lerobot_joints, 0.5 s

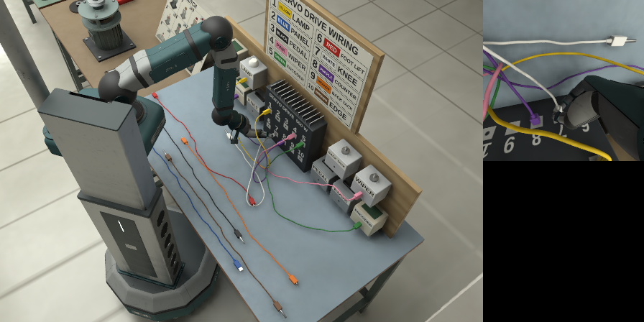R joints 53 63 122 -51 -138, 336 -419 862, 22 -95 -23, 44 31 -85, 3, tips 17 34 124, 16 59 125, 6 45 63. Torso joints 766. Base. Camera -733 -624 2158, 57 17 -80, 29 -96 0
{"j1.pos": 52.8, "j2.pos": 62.9, "j3.pos": 122.5, "j4.pos": -51.4, "j5.pos": -138.1, "grip.pos": 3, "thumb_x.pos": 17.3, "thumb_y.pos": 34.2, "thumb_z.pos": 124.2, "index_x.pos": 15.7, "index_y.pos": 58.9, "index_z.pos": 124.8, "middle_x.pos": 6.4, "middle_y.pos": 45.2, "middle_z.pos": 63.0, "t1.pos": 766.4, "forward.pos": 0.0, "left.pos": 0.0, "turn_left.pos": 0.0}

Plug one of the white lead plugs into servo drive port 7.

{"j1.pos": 52.3, "j2.pos": 63.0, "j3.pos": 120.0, "j4.pos": -49.5, "j5.pos": -138.3, "grip.pos": 0, "thumb_x.pos": 17.3, "thumb_y.pos": 62.2, "thumb_z.pos": 112.2, "index_x.pos": 21.7, "index_y.pos": 30.2, "index_z.pos": 110.8, "middle_x.pos": 6.4, "middle_y.pos": 45.3, "middle_z.pos": 63.1, "t1.pos": 766.4, "forward.pos": 0.1, "left.pos": 0.0, "turn_left.pos": 0.0}
